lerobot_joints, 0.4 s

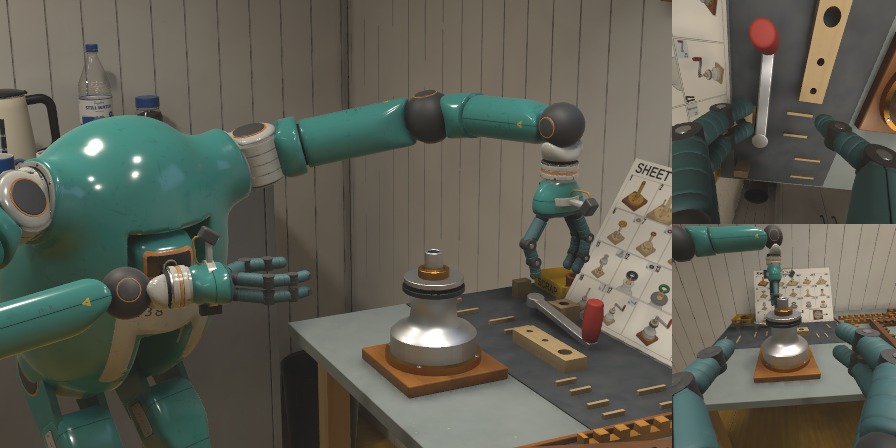R joints 60 67 -39 133 47 -10 115, 456 -2 189, 38 93 -1, 93 -38 1, 95, tips 0 -57 146, 12 56 146, -12 55 146. L joints 115 77 -84 60 -78 94 -96, 597 448 130, -2 1 -100, -25 -97 0, 58, tips 0 38 146, 12 -37 147, -12 -37 147. Torso joints 391. Base. Camera 1582 -924 659, -72 65 -26, 67 74 -2
{"right_j1.pos": 59.7, "right_j2.pos": 67.1, "right_j3.pos": -39.0, "right_j4.pos": 133.4, "right_j5.pos": 47.4, "right_j6.pos": -10.1, "right_j7.pos": 114.6, "right_grip.pos": 75, "right_thumb_x.pos": 0.0, "right_thumb_y.pos": -56.6, "right_thumb_z.pos": 145.7, "right_index_x.pos": 11.5, "right_index_y.pos": 55.5, "right_index_z.pos": 146.4, "right_middle_x.pos": -11.5, "right_middle_y.pos": 55.5, "right_middle_z.pos": 146.1, "left_j1.pos": 115.1, "left_j2.pos": 77.0, "left_j3.pos": -84.5, "left_j4.pos": 60.2, "left_j5.pos": -77.7, "left_j6.pos": 94.4, "left_j7.pos": -95.5, "left_grip.pos": 46, "left_thumb_x.pos": 0.0, "left_thumb_y.pos": 38.2, "left_thumb_z.pos": 145.6, "left_index_x.pos": 11.5, "left_index_y.pos": -36.7, "left_index_z.pos": 147.1, "left_middle_x.pos": -11.5, "left_middle_y.pos": -37.2, "left_middle_z.pos": 146.7, "t1.pos": 390.7, "forward.pos": 0.0, "left.pos": 0.0, "turn_left.pos": 0.0}

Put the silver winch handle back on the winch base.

{"right_j1.pos": 59.6, "right_j2.pos": 67.1, "right_j3.pos": -39.0, "right_j4.pos": 133.5, "right_j5.pos": 47.4, "right_j6.pos": -10.2, "right_j7.pos": 114.6, "right_grip.pos": 76, "right_thumb_x.pos": 0.0, "right_thumb_y.pos": -56.6, "right_thumb_z.pos": 145.3, "right_index_x.pos": 11.5, "right_index_y.pos": 55.9, "right_index_z.pos": 146.3, "right_middle_x.pos": -11.5, "right_middle_y.pos": 56.1, "right_middle_z.pos": 146.1, "left_j1.pos": 110.3, "left_j2.pos": 68.3, "left_j3.pos": -86.5, "left_j4.pos": 44.3, "left_j5.pos": -79.6, "left_j6.pos": 95.7, "left_j7.pos": -109.6, "left_grip.pos": 46, "left_thumb_x.pos": 0.0, "left_thumb_y.pos": 37.9, "left_thumb_z.pos": 145.8, "left_index_x.pos": 11.5, "left_index_y.pos": -36.8, "left_index_z.pos": 147.1, "left_middle_x.pos": -11.5, "left_middle_y.pos": -36.9, "left_middle_z.pos": 146.7, "t1.pos": 390.8, "forward.pos": -0.1, "left.pos": -0.1, "turn_left.pos": 0.0}
